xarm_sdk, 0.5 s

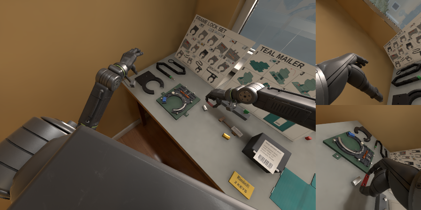R 543 -93 850, 0 0 -100, 52 86 0, 21, tips 13 16 104, 13 61 105, 5 38 52, -9 35 47, -18 35 43. L 521 311 997, 70 0 -71, -71 -1 -70, 81, tips 13 10 103, 18 -89 104, 3 -90 105, -11 -90 102, -24 -88 86. Base. Camera 117 29 1368, 49 22 -84, 40 -91 0
right.set_servo_cartesian([543.4, -93.1, 850.4, -179.8, 0.1, 148.8])
right.set_gripper_position(225)
right.move_thumb(13.1, 15.6, 104.1)
right.move_index(13.1, 60.9, 105.2)
right.move_middle(5.2, 38.1, 52.5)
right.move_ring(-8.8, 35.3, 47.0)
right.move_little(-18.3, 35.1, 42.5)
left.set_servo_cartesian([520.9, 311.5, 997.2, -135.3, -0.2, -89.7])
left.set_gripper_position(850)
left.move_thumb(12.6, 10.4, 103.3)
left.move_index(17.7, -89.1, 104.2)
left.move_middle(3.3, -89.6, 105.2)
left.move_ring(-10.5, -90.1, 102.1)
left.move_little(-23.7, -87.9, 85.7)
base.move(0.0, 0.0, 0.0)

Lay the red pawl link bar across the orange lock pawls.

right.set_servo_cartesian([576.8, 24.4, 847.1, -180.1, 0.3, 151.2])
right.set_gripper_position(62)
right.move_thumb(14.4, 30.6, 101.1)
right.move_index(14.6, 46.5, 102.0)
right.move_middle(5.2, 37.8, 52.7)
right.move_ring(-8.5, 35.1, 47.2)
right.move_little(-17.8, 34.4, 43.1)
left.set_servo_cartesian([520.6, 311.8, 997.2, -135.3, -0.3, -89.7])
